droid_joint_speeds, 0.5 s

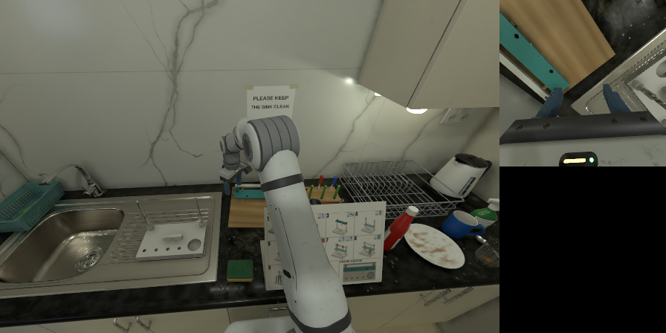R joints -16 40 86 0 55 -36, 645 166 1036, 0 0 -100, -78 63 0, 70. Torso joints 589. Base. Camera 10 143 1634, 79 -6 -61, -8 -100 0

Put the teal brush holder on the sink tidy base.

[0.20, 0.20, -0.15, -0.01, -0.06, -0.88, 0.36, 0.000, 0.000, 0.000, 0.000]
